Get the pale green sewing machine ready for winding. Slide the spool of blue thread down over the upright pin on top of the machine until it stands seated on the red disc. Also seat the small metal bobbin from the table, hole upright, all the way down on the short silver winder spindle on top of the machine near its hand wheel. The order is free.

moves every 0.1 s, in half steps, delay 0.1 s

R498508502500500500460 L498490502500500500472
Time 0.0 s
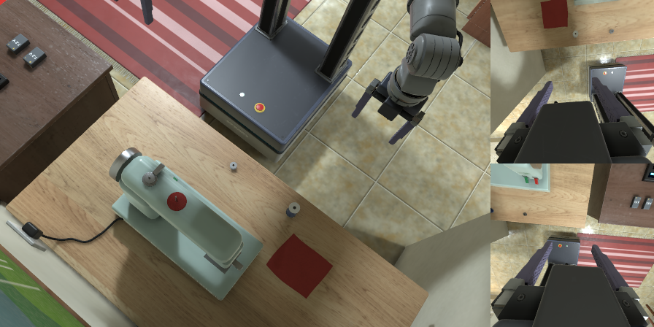C569 R453693410500600500421500562080e462632435 L580696346500600500421500562080e579632375

R506506497498498502460 L494490503498498502500
R518506485494494503460 L490490500495496505500
R539506467491490506500 L486488498489492508500
R553504455485484509461 L477486498484490511500
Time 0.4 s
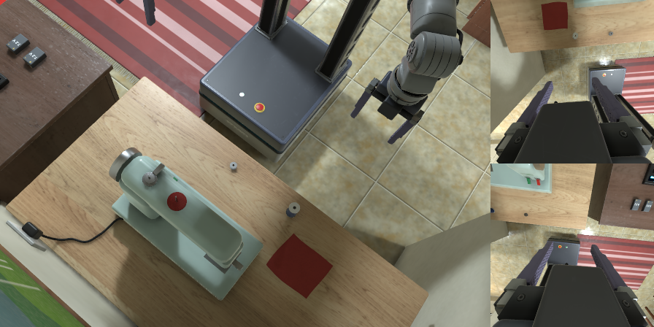C569 R455694408499600498420500560072e464632434 L579696346498600498420500560075e579632376

R566502445482482513500 L473484498480488513500
R575500437480478513500 L469482497476486516500
R582498432478478512500 L467478495474484516500
R582494430477476510500 L467476495474484514500
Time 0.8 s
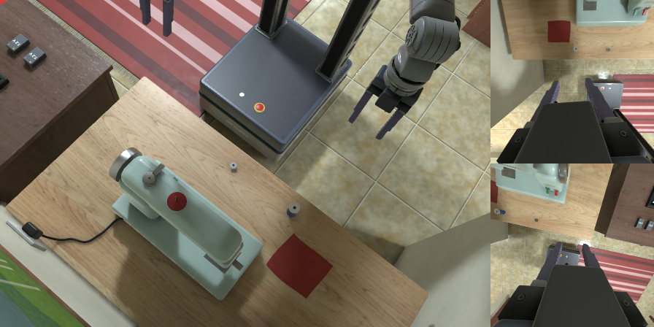C569 R469693397492599486413500550038e478632432 L574694345490598484416500553052e579632382

R580492432477478510500 L467472495474484514500
R582488430477478510500 L467470495474484514500
R584486429475478510500 L469468495474484514500
R584482429475476508500 L469464495474484512500
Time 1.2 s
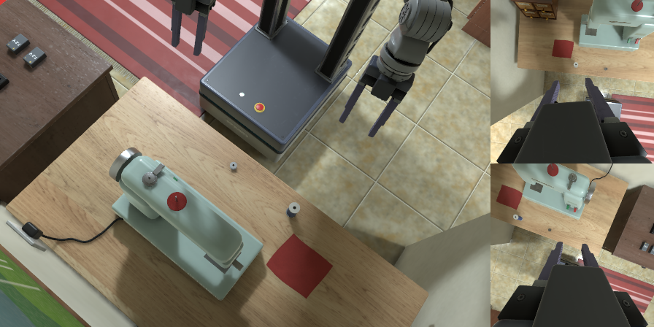C569 R485691383488595471407500537038e493632430 L568691344484593466410500544052e579632392

R582480432475476506500 L469462495474484512500
R582478432475476506500 L469460495471484511500
R578478434476478504500 L471460495473486510500
R571478442478482504500 L475462496477488508500
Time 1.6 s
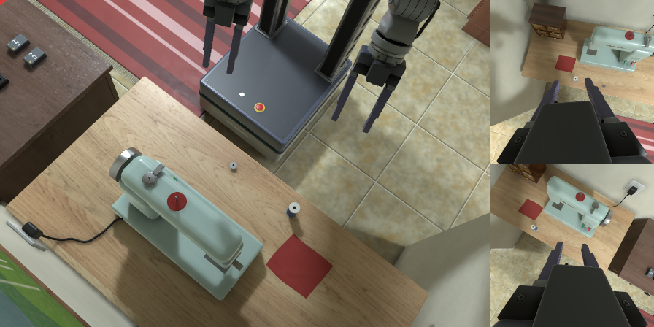C569 R501687370489588454402499522038e506632427 L563685343481584449406500534052e576632401

R557480452482484503500 L479466497481490507500
R543484465486488502500 L484472499485492505500
R529488477490492500500 L486478500490494504500
R514492488494496499500 L490484502494496501500
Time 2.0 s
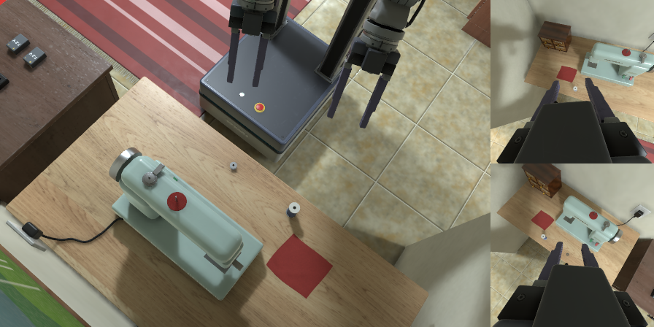C569 R512683361492583444401499513038e515632425 L560680342481576438404500529052e574632408

R505496495
hold
hold
hold
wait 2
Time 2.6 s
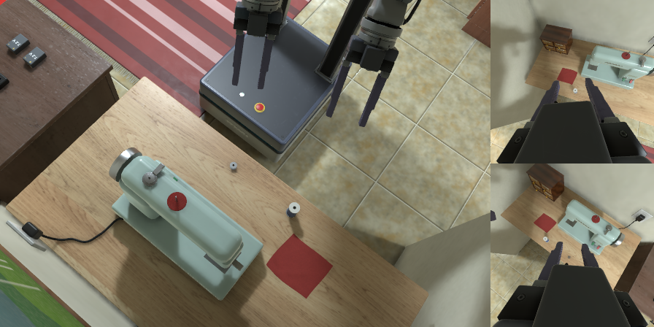C569 R514683360493581442401500511038e516632424 L559680342482575437404500527052e573632409

hold
R494500503
hold
R494500503
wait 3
R498502502 L496494501
R498506502e526508473 L496500501e522508474
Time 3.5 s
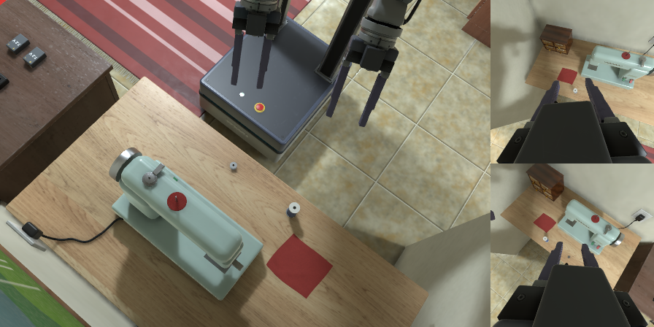C569 R513683360493581442401500511038e516632425 L559680342482575437404500527052e573632409

R498514502e526514473 L496508501e522514476
R496524501e524524474 L496516503e524524476
R496532501e524532474 L496524503e524532476
R496538501e524538474 L496532503e524538476
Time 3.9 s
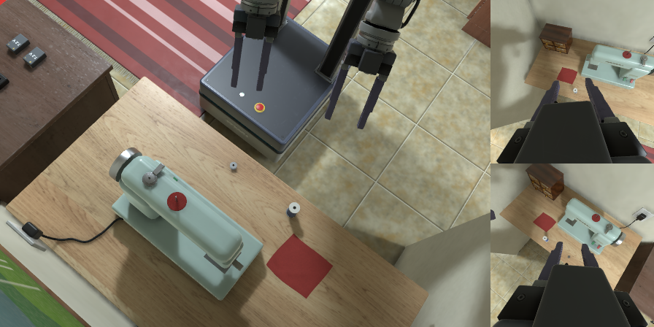C569 R513686360493582443401500511038e516634425 L559683342482575437404500527052e573634409

R498544502e526544473 L498538502e522544474
R498550502e526548471 L498544502e522548474
R498558502e525550469 L496552503e522550472
R496564501e523550466 L496558501e519550468
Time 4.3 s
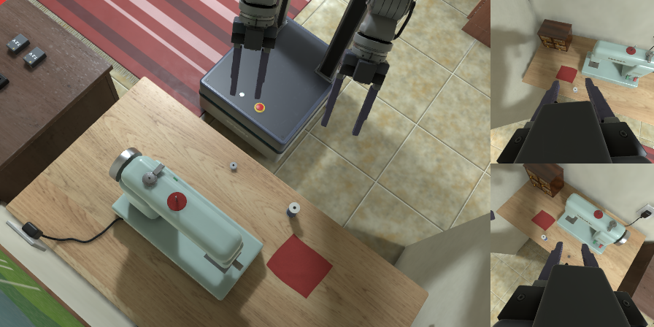C569 R513694360493582443401500511038e516642424 L559691342482575437404500527052e573642409

R496562501e523550468 L496556501e519550470
R496560501e524550472 L496552501e522550474
R498558502e524550474 L496550503e522550476
R498558502e524550476 L496550503e522550476
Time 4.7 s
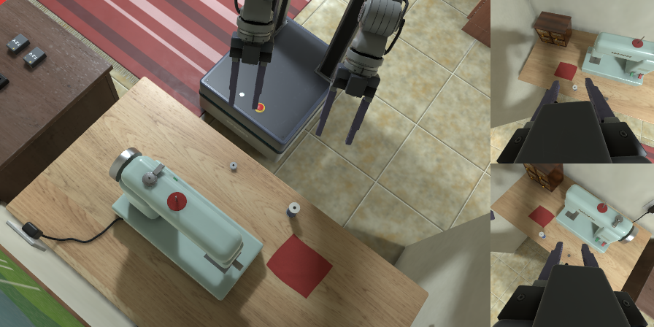C569 R513705360494582444401500511038e516652423 L559702342482576438404500527052e573652408

R498560502e524550474 L498552502e522550476
R498558502e524550474 L498552502e522550476
R498558502e524550474 L496550503e520550476
R498558502e522550476 L496550503e520550476
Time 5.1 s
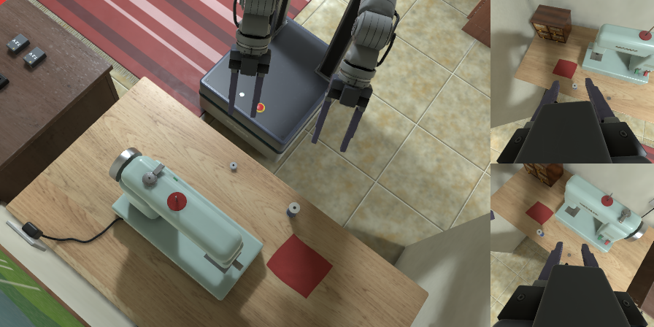C569 R513715360494583444401500511038e516662423 L559712342482576438404500527052e573662408

R496558503e522550474 L496552503e520550476
R498560500e522552474 L498552502e520552476
R498560500e522550474 L498552500e520550476
R498558500e522550476 L496550501e521550478
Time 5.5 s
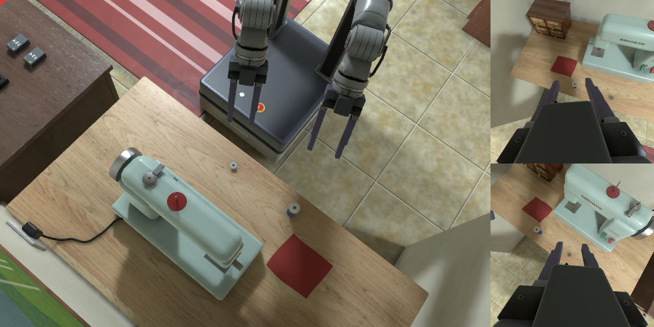C569 R513725360494583444401500511038e516672423 L559722342482576438404500527052e573672408

R496558503e523550478 L496550501e520550476
R498558502e522550476 L496550503e519550479
R498560502e522550476 L498552502e521550478
R498560502e522552474 L498554502e520552476
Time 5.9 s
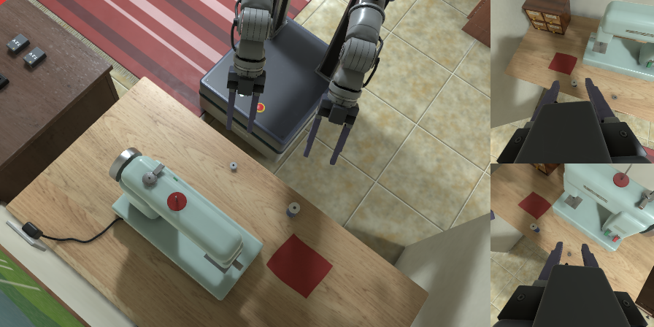C569 R513735360494583444401500511038e516682423 L559732342482576438404500527052e573682408

R498560500e520550474 L498554502e518550477
R498556500e521550478 L496548503e519550481
R498560500e520550476 L496552503e519550479
R498560502e520550476 L496552503e519550479
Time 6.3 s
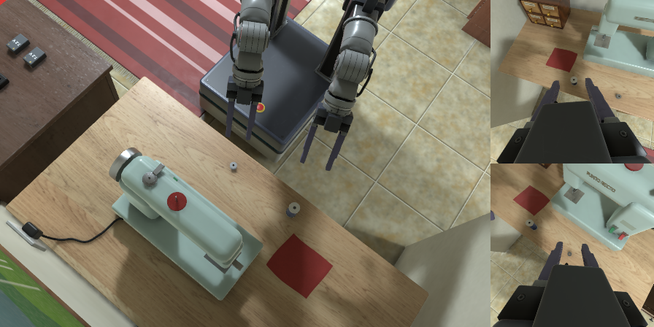C569 R513745360494583444401500511038e516692423 L559742342482576438404500527052e573692408

R498560502e520550476 L498552500e518550477
R498556502e521550480 L498550500e519550481
R498558502e521550478 L498550500e519550479
R498558500e518550477 L496552503e519550479
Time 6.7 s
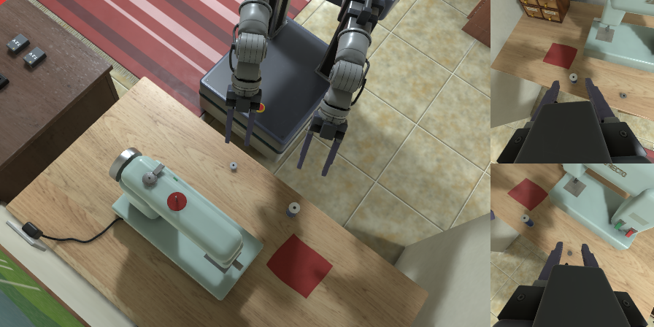C569 R513755360494582444401500511038e516702423 L559752342482576438404500527052e573702407

R498558500e518550477 L496552503e517550479
R498558500e519550479 L498550502e517550481
R498558502e519550479 L498550502e519550481
R498558502e519550479 L498550500e519550481
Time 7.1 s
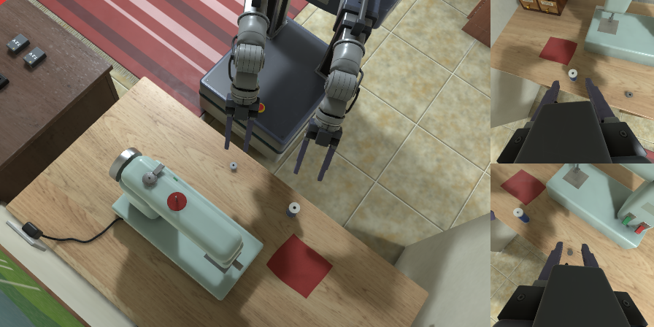C569 R513765360494582444401500511038e516712423 L559762342482576438404500527052e573712407

R498558502e519550479 L496550501e517550479
R498558500e519552479 L496550501e517552481
R498554500e519550483 L498546502e518550485
R498548500e518552487 L498540502496500501500e518552487
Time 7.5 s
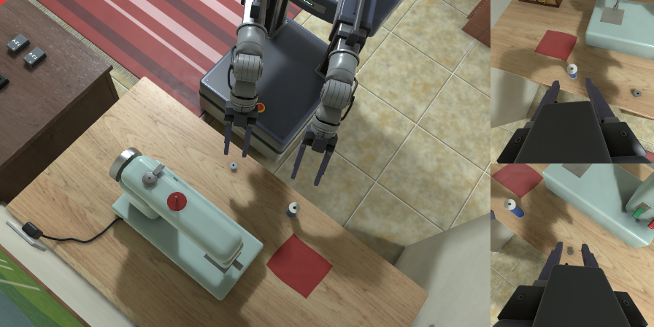C569 R513775360494582444401500511038e516722423 L559772342482576438404500527052e573722407

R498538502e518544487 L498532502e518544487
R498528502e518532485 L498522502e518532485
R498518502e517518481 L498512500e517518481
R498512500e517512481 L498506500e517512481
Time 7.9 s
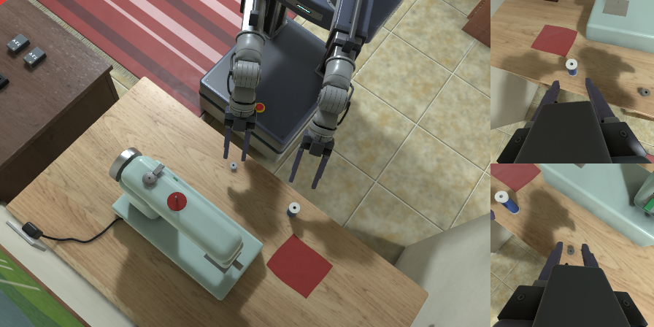C569 R513782360493581442401500511038e517730424 L559779342482575436404500527052e574730408

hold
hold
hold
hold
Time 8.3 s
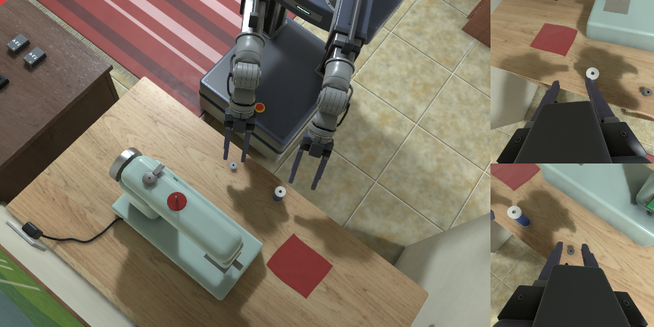C569 R513783360493581442401500511038e517732424 L559780342482575436404500527052e574732408

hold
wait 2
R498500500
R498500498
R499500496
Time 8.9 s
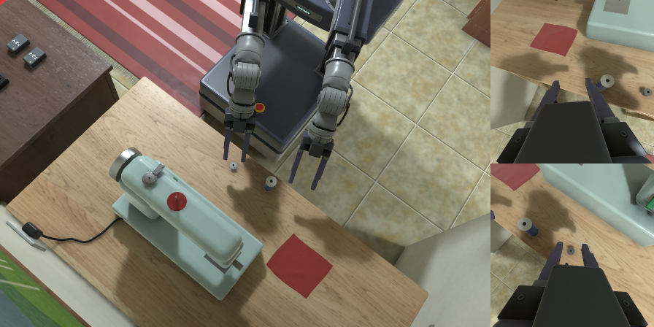C569 R513783360493581442401500511038e516732424 L559780342482575436404500527052e574732408

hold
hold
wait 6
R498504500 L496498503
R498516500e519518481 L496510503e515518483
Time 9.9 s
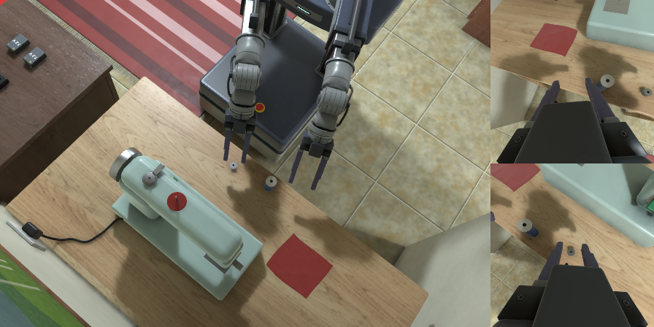C569 R513783359493582442401500511038e517732423 L559780342482575436404500527052e574732408

R498536500e519534479 L498530502e515534481
R498552502e519548479 L498546500e517548479
R500560502e518552477 L498554500e516552477
R500556500e519552479 L498550500e515552479
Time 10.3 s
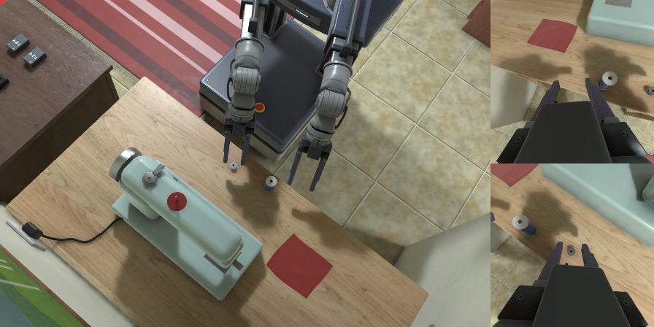C569 R513788359493582443401500511038e517737423 L559785342482575437404500527052e574737408

R498546500e517548483 L498538502e518548485
R498526500e518530485 L498520502e516530487
hold
hold
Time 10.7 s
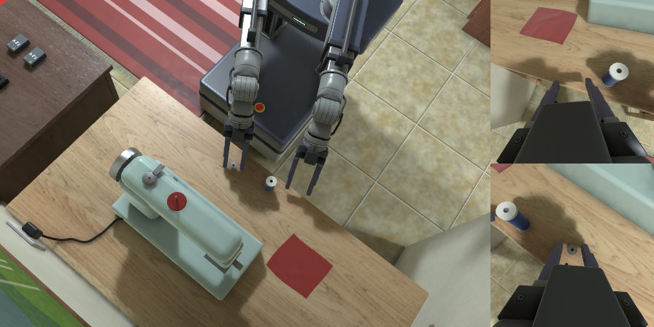C569 R513797359493582442401500511038e517746423 L559794342482575436404500527052e574746408

R498498502
hold
hold
R498500500500498500462
hold
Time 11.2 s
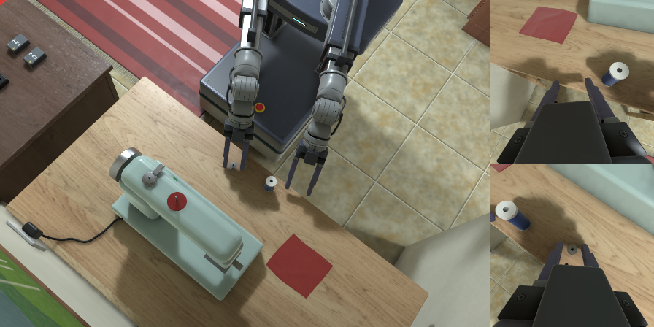C569 R513797359493581442401500511038e517746423 L559794342482575436404500527052e574746408

hold
hold
hold
hold
hold
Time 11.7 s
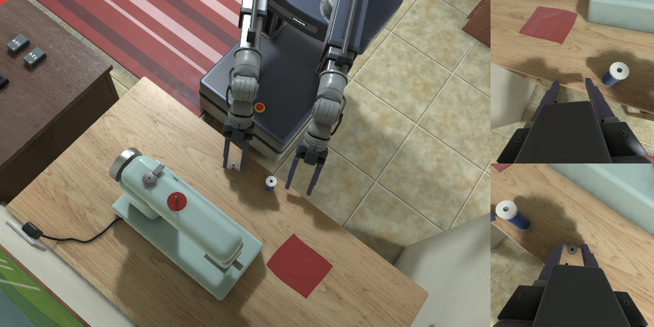C569 R513797359494581442401500511035e517746423 L559794342482575436404500527052e574746408

hold
hold
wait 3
R498496502 L498490500
R498486502e517486483 L498478500e515486483
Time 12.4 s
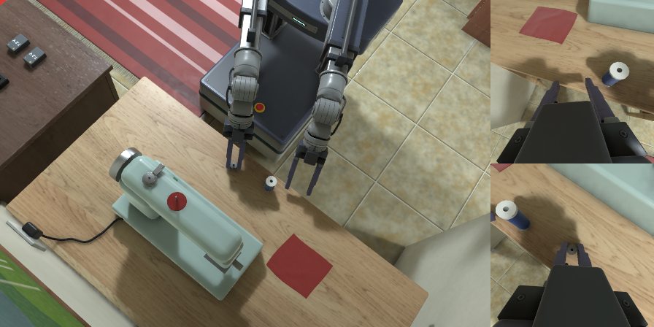C569 R513797359494581442401500511020e517746423 L559794342482575436404500527052e574746408

R498470502e517470483 L498464500e515470483
R498460500e517460481 L498454502e515460483
R498462500e519462481 L496456503e515462483
R498478500e519478481 L496472503e515478483
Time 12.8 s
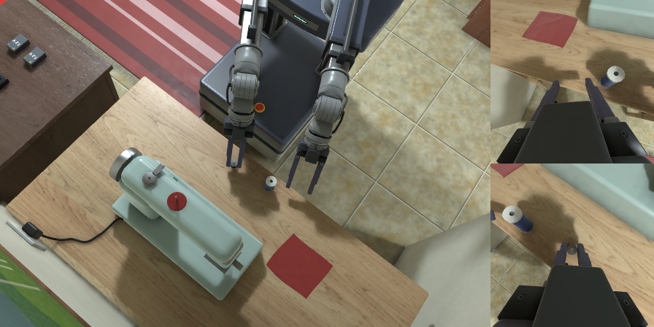C569 R513793359494581442401500511020e517742423 L559789342482575436404500527052e574742408

R498492502
hold
hold
hold
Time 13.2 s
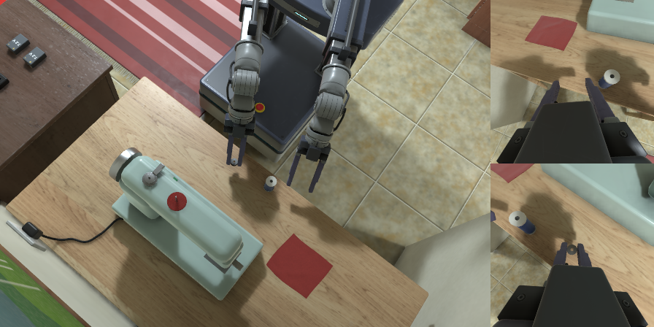C569 R513790359494581442401500511020e517739423 L559787342482575436404500527052e574739408

L488496512502502500500
L474500527504506499500
L457504546508510497500
L446508555510512496500
L432510552512514496500
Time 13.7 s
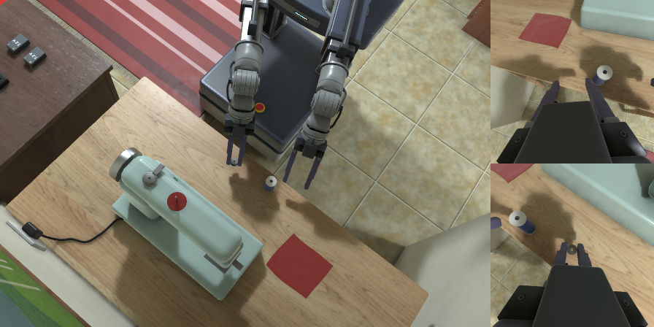C569 R513790359494581442401500511020e517739423 L555788346480577439405500530052e572739410

L425510535512514496500
L435506499510510496500
L452502465
L470498452
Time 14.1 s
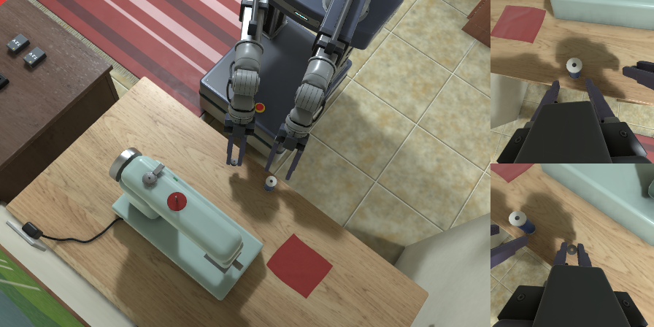C569 R513790359494581442401500511020e517739423 L543790352478581446408500538052e563739412

L479496459
L488494476
L492494487
hold
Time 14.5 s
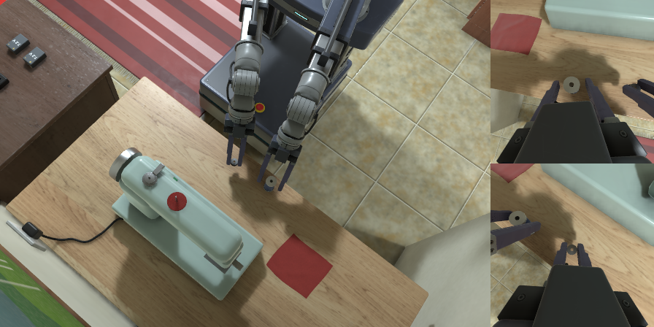C569 R513790359494581442401500511020e517739423 L538791344477582447408500539052e559739403

L498494498
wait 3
L498494502500500500460
L498494502500500500460
L498494502500500500460
hold
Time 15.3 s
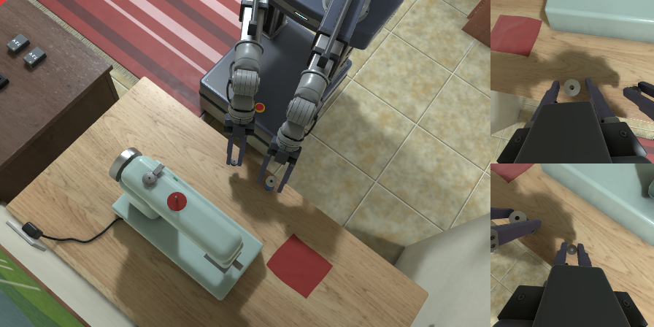C569 R513790359494581442401500511020e517739423 L538790343477581446408500539052e559739402

hold
L498496500500500498460
L498496500500500498465
hold
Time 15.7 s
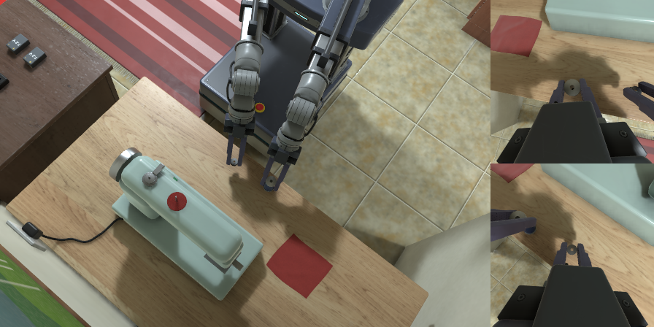C569 R513790359494581442401500511020e517739423 L538790343478581446408500539028e559739402

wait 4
R498498500 L498494502
R498492500e519492481 L498488502e517492483
R498482500e519482481 L498478502e517482483
R498472502e519472481 L498468500e517472481
R498462502e519462481 L498458500e517462481
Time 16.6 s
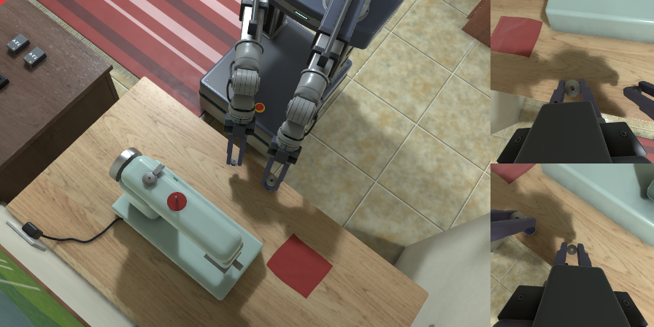C569 R513789359494581442401500511020e517738423 L538789343478581446408500539028e559738402

R498454502e519456483 L498450502e517456483
R498446500e520450485 L498440502e518450487
R498438500e520450487 L496434503e520450489
R498436500e520450489 L496432501e520450489
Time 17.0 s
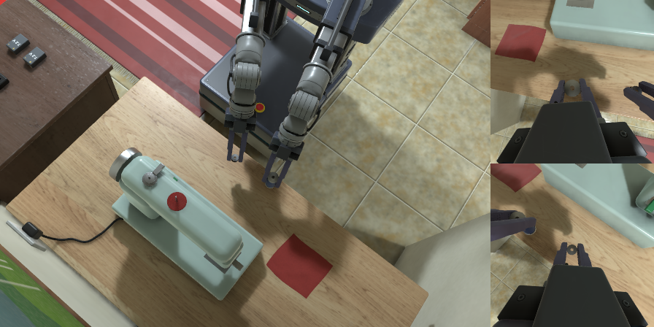C569 R513781359494581442401500511020e517730423 L538781343478581446408500539028e559730403

R498438502e520450487 L498434502502500500500e520450487
R498440502e520450485 L498434502e520450485
R498442502e519450483 L498438502e519450483
R498442500e519448481 L498438502e517448483
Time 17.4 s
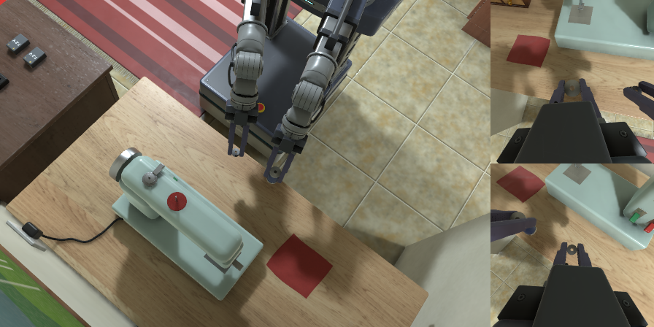C569 R513770359494580441401500511020e517720424 L538771343477580445408500539028e559720403

R498440500e521448482 L498436502e519448483
R498440500e521450482 L498434502e520450485
R498440502e521450482 L496434501e519450483
R498440502e521450482 L496436501e519450483
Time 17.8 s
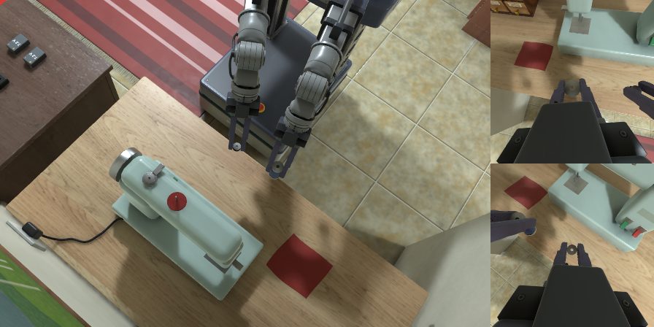C569 R513760359494580441401500511020e516710424 L538761343477580445408500539028e559710404

R498440502e521450482 L498436500e519450483
R498440502e521450480 L498436502e519450483
R498440500e521448480 L498436502e519448483
R498440500e521448478 L498436502e519448483
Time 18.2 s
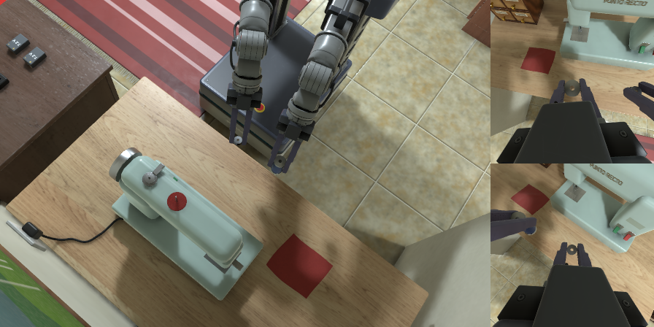C569 R513750359494580441401500511020e516700424 L538751343477580445408500539028e559700403

R496442501e521448478 L498436502e519448481
R496444503e521450478 L498438502e519450481
R498442502e523450480 L496438503e519450481
R498440502e523450480 L496436503e519450481
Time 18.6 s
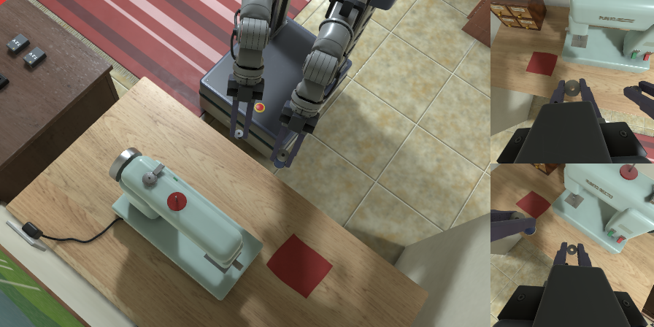C569 R513740359494580441401500511020e516690424 L538741343477580445408500539028e559690404

R498442502e523450478 L496438503e519450481
R498442502e523450478 L498438502e521450480
R498442500e523448478 L498436500e521448480
R498440500e523450478 L498436500e521450480
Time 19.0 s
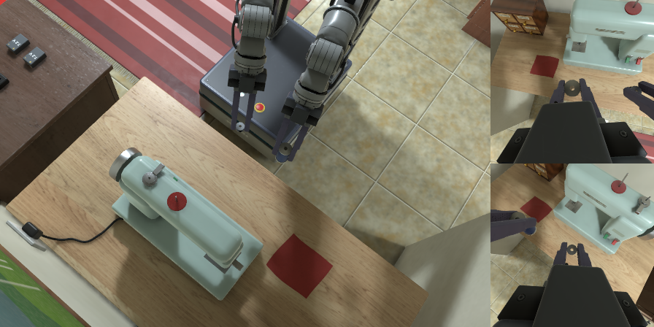C569 R513730359494580441401500511020e516680424 L538731343477580445408500539028e558680404

R498444500e522450476 L498438502e521450478
R498450502e522448474 L496446503e518448475
R496460503e523454470 L496454503e518454473
R496472503e524468472 L496466501e518468473
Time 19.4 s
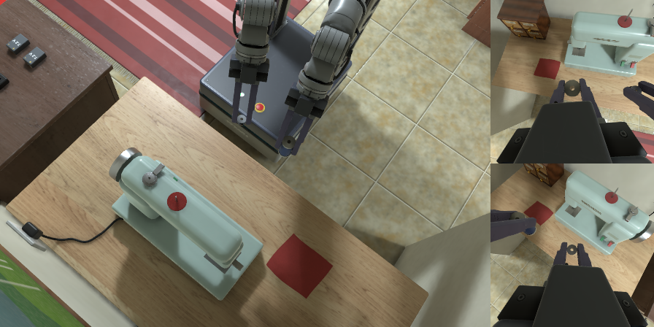C569 R513720359494581441401500511020e516670424 L538721343477581446408500539028e558670403

R496484503e524484476 L498480502e520484476
hold
R498498500
R498500500
